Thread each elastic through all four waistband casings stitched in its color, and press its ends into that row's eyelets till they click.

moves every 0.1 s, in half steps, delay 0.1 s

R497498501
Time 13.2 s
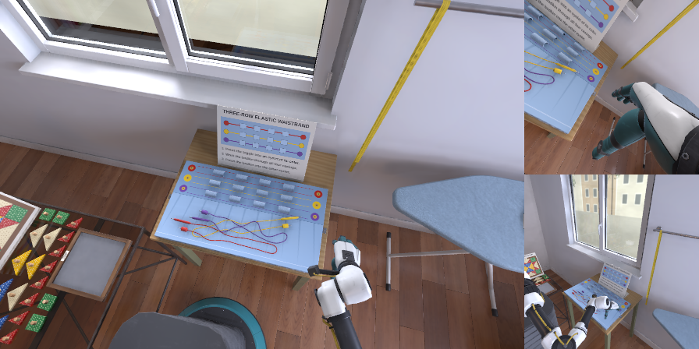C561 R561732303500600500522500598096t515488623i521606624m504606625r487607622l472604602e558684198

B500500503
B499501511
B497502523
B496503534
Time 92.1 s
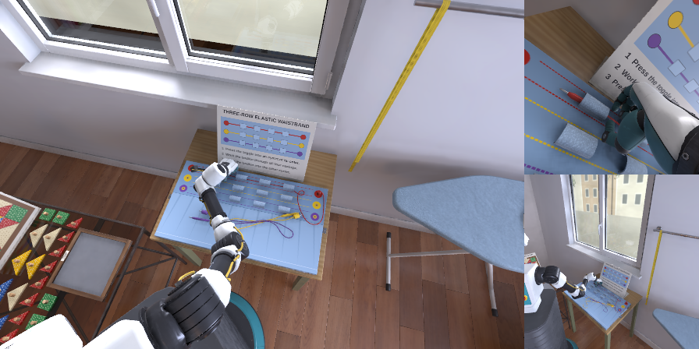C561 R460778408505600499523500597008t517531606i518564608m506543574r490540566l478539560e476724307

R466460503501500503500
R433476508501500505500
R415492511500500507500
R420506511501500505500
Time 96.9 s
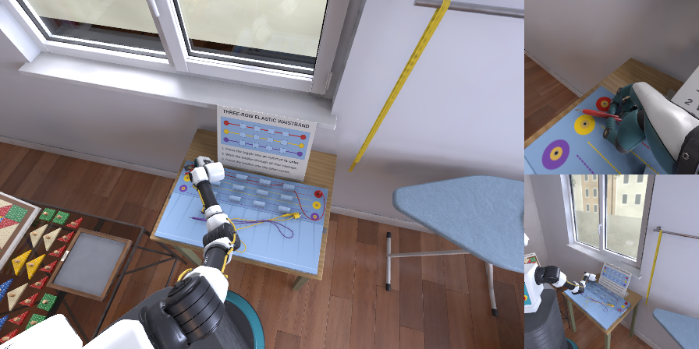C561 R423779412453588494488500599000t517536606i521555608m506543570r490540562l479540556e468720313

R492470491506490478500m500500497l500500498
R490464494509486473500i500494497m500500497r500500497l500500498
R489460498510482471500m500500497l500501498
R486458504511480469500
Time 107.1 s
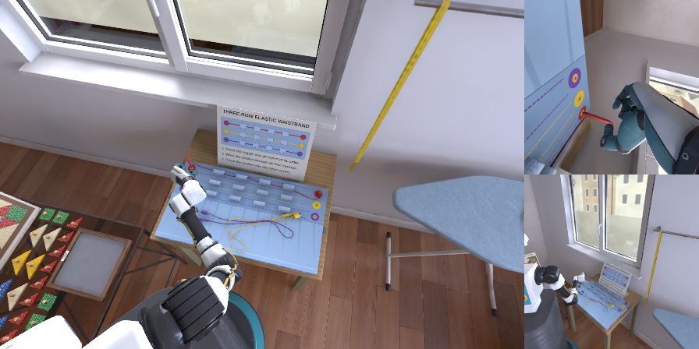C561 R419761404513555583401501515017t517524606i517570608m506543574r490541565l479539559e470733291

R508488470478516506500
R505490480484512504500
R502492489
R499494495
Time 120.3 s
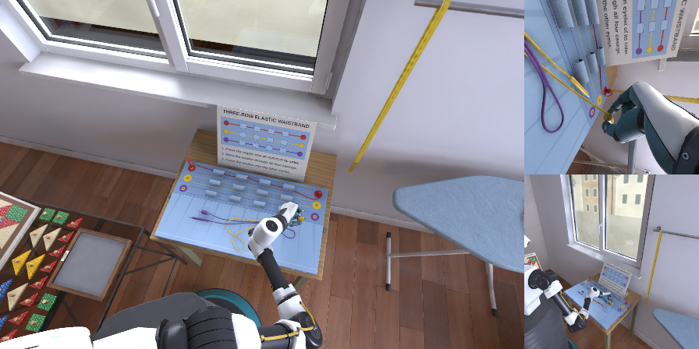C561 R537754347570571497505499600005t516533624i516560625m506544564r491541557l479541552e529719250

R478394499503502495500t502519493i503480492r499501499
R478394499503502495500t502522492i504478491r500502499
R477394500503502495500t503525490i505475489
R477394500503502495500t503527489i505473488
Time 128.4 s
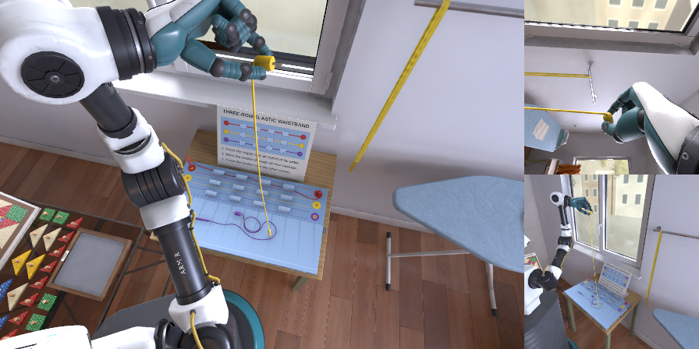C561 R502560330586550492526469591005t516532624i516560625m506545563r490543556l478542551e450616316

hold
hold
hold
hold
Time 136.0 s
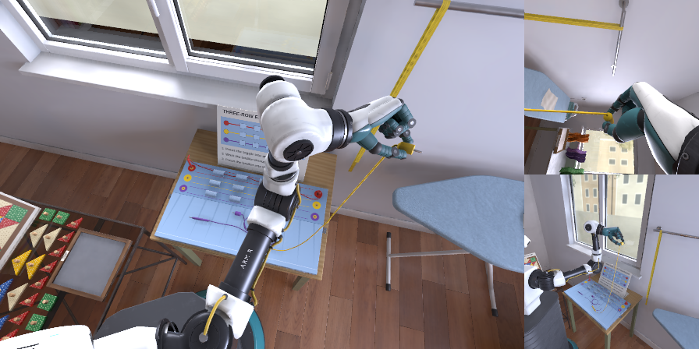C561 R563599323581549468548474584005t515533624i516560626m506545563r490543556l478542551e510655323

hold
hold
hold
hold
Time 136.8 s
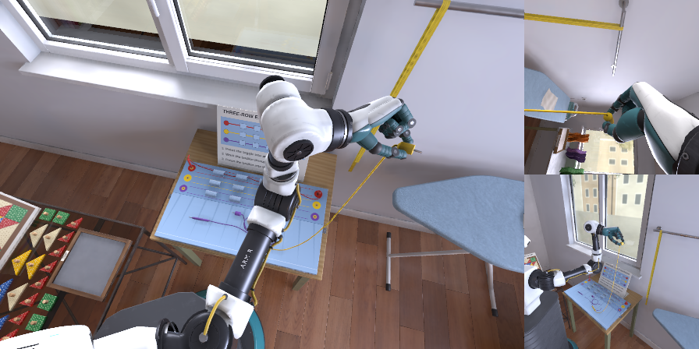C561 R563599323581549468548474584005t515533624i516560626m506545563r490543556l478542551e510655323

hold
hold
hold
hold
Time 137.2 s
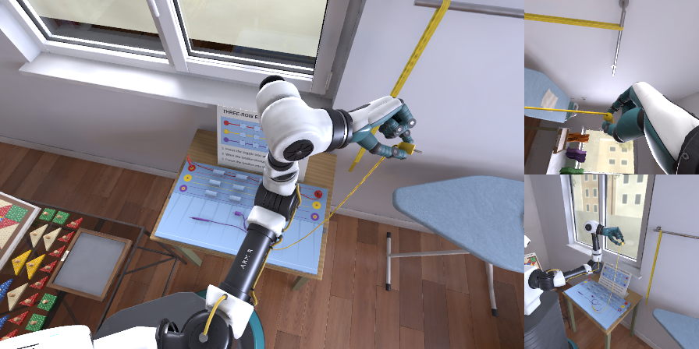C561 R563599323581549468548474584005t515533624i516560626m506545563r490543556l478542551e510655323

hold
hold
hold
hold
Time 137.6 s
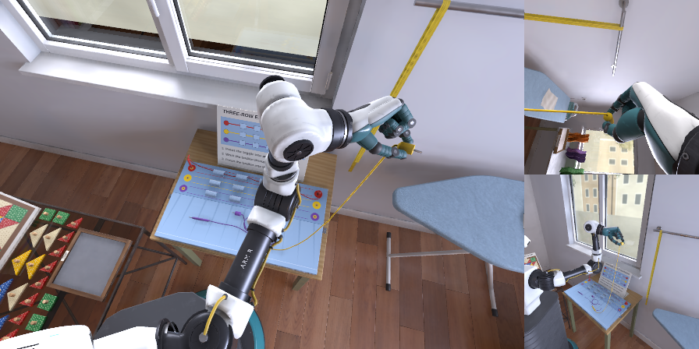C561 R563599323581549468548474584005t515533624i516560626m506545563r490543556l478542551e510655323

R502498497500502500500
R508500493499504502500
R518500489498504503500
R528502488497506505500
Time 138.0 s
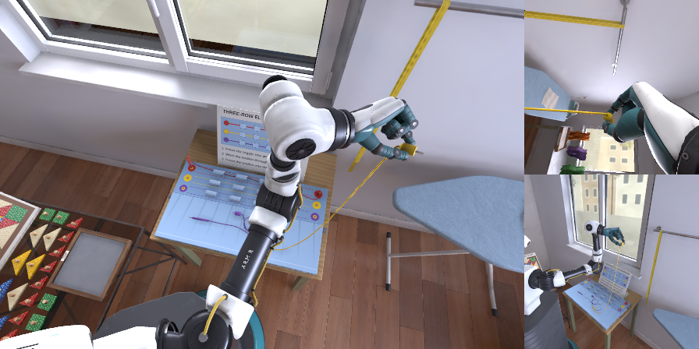C561 R566600323580549466550476583005t515533624i516560626m506545563r490543556l478542551e513655322

R539504485496508507500
R545506482496510507500
R550508481495512509500
R555510481495510509500
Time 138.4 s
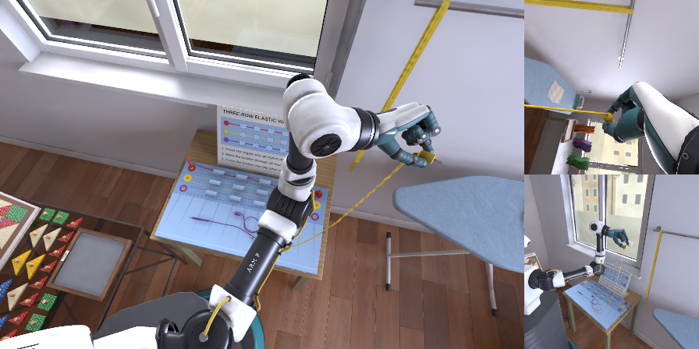C561 R575602320574553459558482580005t515533624i516560626m506545563r490543556l478542551e520654318

R556510479497510510500
R554510478496508511500
R551508479496506511500
R546506480497506510500
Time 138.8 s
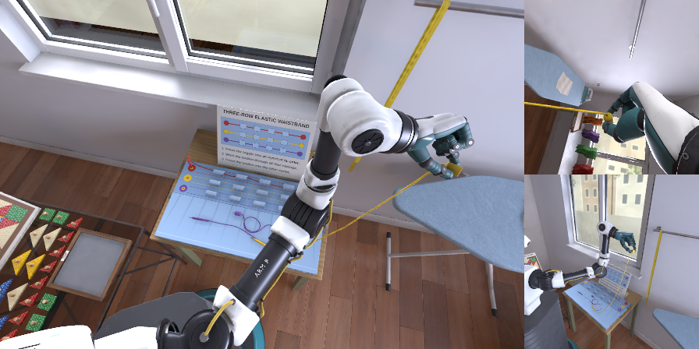C561 R586605316568556453563488577005t515533624i516560626m506545563r490543556l478542551e527653313

R540506484498504508500
R530504487499504506500
R519500490
R510498494499500502500
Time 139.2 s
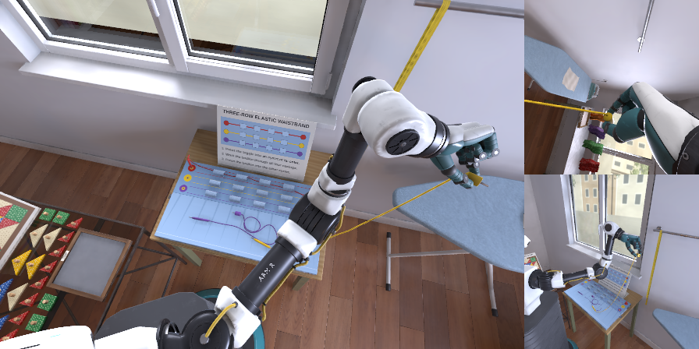C561 R595607312562560449567494574005t515533624i516560626m506545563r490543556l478542551e532651309

R504498498
hold
hold
hold
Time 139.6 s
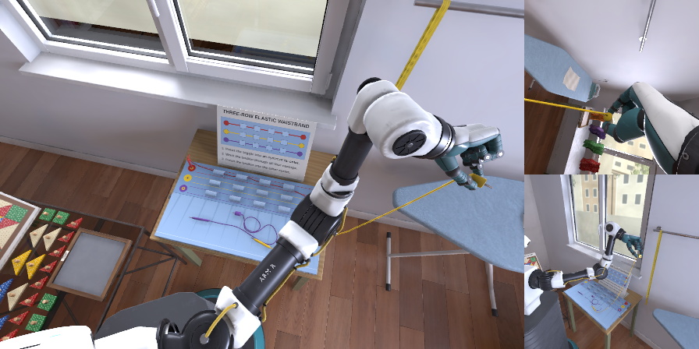C561 R596608312562560449566494575005t515533624i516560626m506545563r490543556l478542551e532651308

hold
R497494498
hold
hold
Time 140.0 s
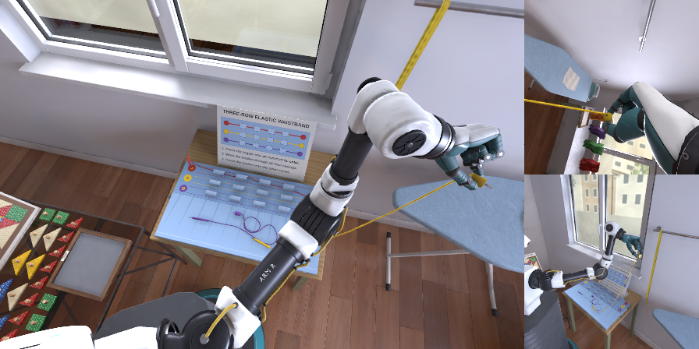C561 R596607312562560449566494575005t515533624i516560626m506545563r490543556l478542551e532651309

hold
Rt503512497
hold
R500494500
R503492499
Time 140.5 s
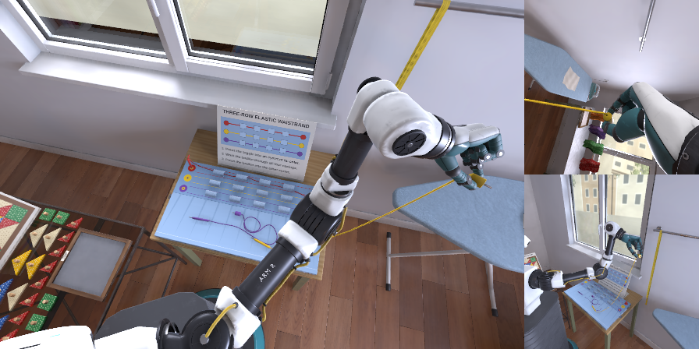C561 R596607312562560449566494575005t516532624i516560626m506545563r490543556l478542551e532651309

R506488497501500498500
R509486496
R515484495500498496500
R519482495t500513496
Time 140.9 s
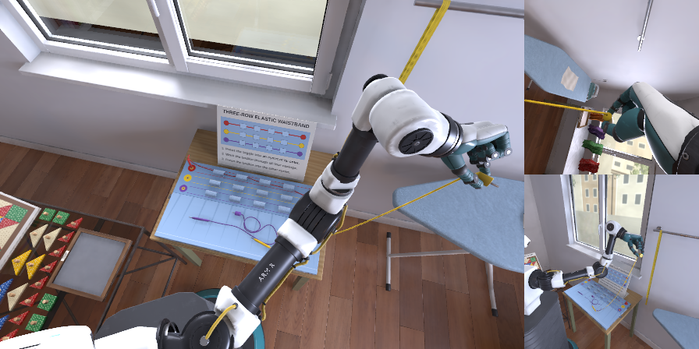C561 R598606312563559450566493575005t517532624i516560626m506545563r490543556l478542551e531649309

R520480493502498497500
R516482496502498497500
R515484495
R514484496499500497500
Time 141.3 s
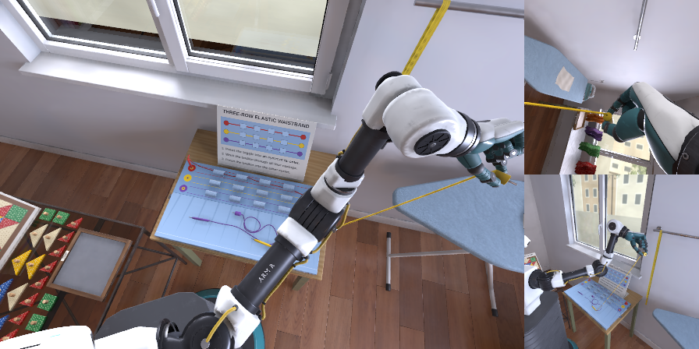C561 R603603312565558451565491576005t516532624i516560626m506545563r490543556l478542551e531646309

R508488498499500497500
R503492499
R499494497
hold
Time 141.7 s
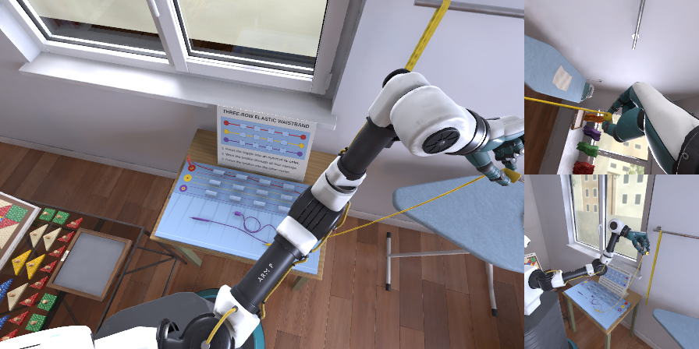C561 R605601311565557451565491576005t516533624i516560626m506545563r490543556l478542551e530644309

hold
hold
hold
hold
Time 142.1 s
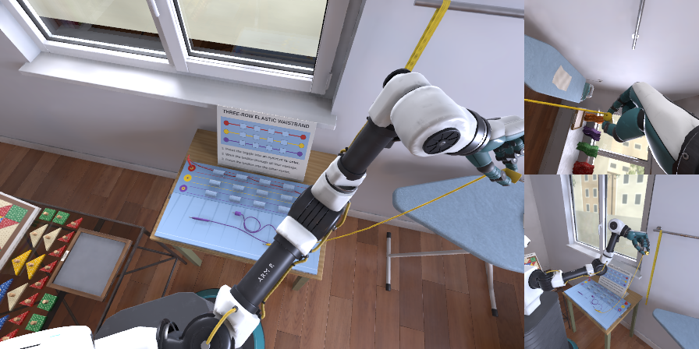C561 R605601311566557451565491576005t516533624i516560626m506545563r490543556l478542551e530644309

hold
R486498501504500498500
R471498506505502496500
R451498513508504493500
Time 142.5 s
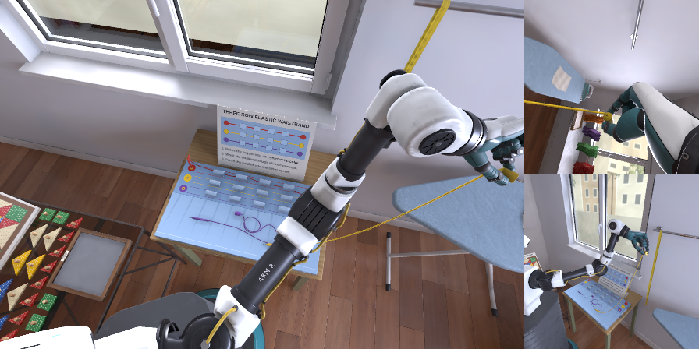C561 R603601312566557452565489575005t516533624i516560626m506545563r490543556l478542551e530644309

R432500518512506491500
R410502524516508488500
R398504529519508488500t500515495i503484494
R397508531520508486500t500518494i503481493
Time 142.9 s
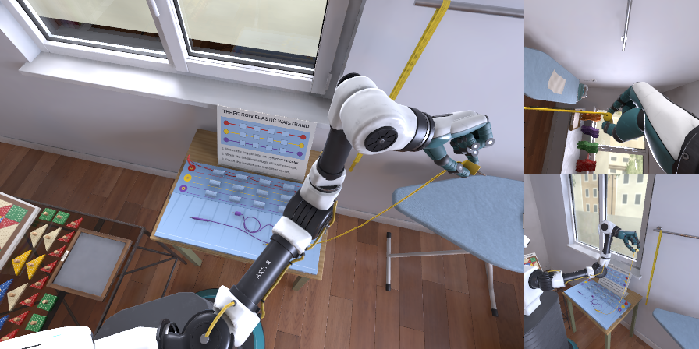C561 R588602316568557454567477571005t516533624i516560626m506545563r490543556l478542551e528652312

R398516533521508484500t501521492i504479491
R406528536520508486500t502523491i504476490
R415540536519506488500t503526490i505474488
R421554537519506488500t504526489i503472487
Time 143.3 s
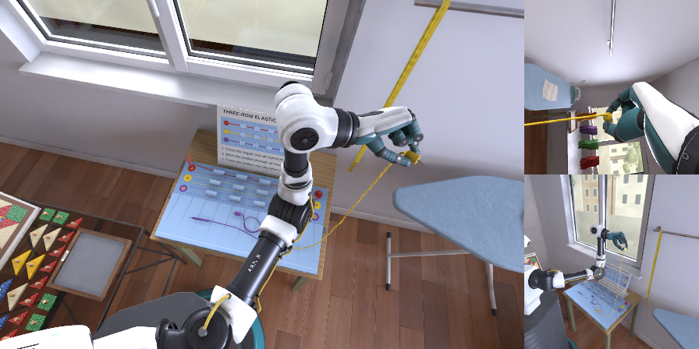C561 R565609326573555460566457562003t513534624i520559626m506545563r490543556l478542551e517666319

R425564538518506489500t506526489
R428568537518504492500t507526489i504473487
R429568535517502494500
R431572532519500495500
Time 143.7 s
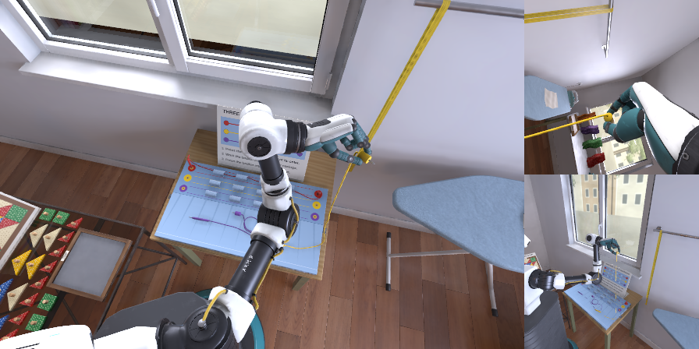C561 R550624334576555465564445553004t514534624i517559626m506545563r490543556l478542551e510682319

R430574529520498498500
R433574524521498500500
R432578521524500502500t506523491i503476489
R436578519523500504500t506525490i503474488
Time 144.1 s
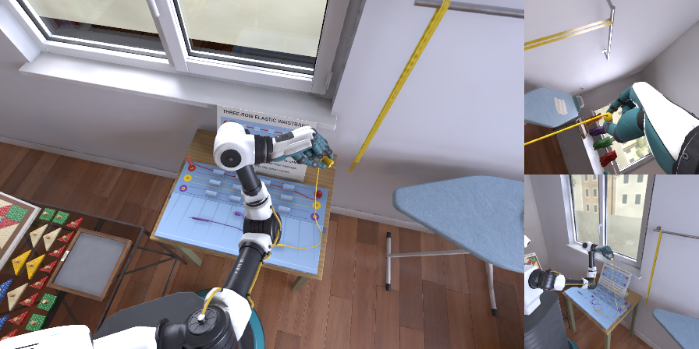C561 R535641341577559475563436544004t514534624i517560626m506545563r490543556l478542551e498698315

R437580517524500507500t506526489i504473487
R435580516525500510500t505523491i504476489
R436580514524500511500t504520493i502479491
R438582515523500513500t502513496i502487495
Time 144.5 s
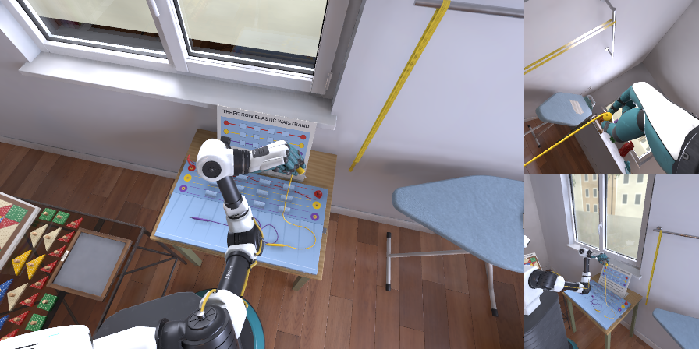C561 R522660345574566487566433533004t517533624i515559625m506545563r490543556l478542551e485711309

R440580516523500513500
R440580516523500516500t500512496i502488496
R443582515523500516500
R457586514523502516500i502487496
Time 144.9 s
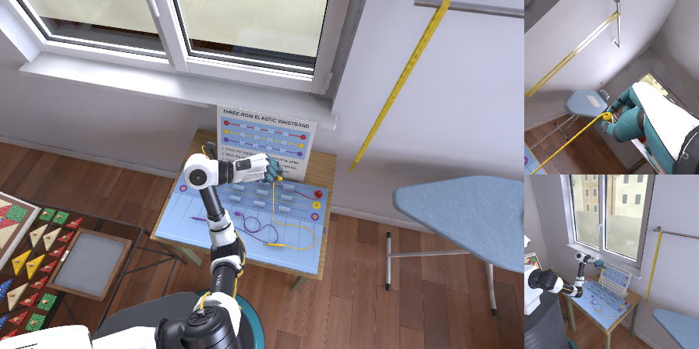C561 R510676349567574498573435523005t517533624i516560625m506545563r490543556l478542551e475718302

R477586512523502516500
R498590511523502516500
R516592509524502514500t500513496i502485495
R529594510524502514500t500512497i502487496
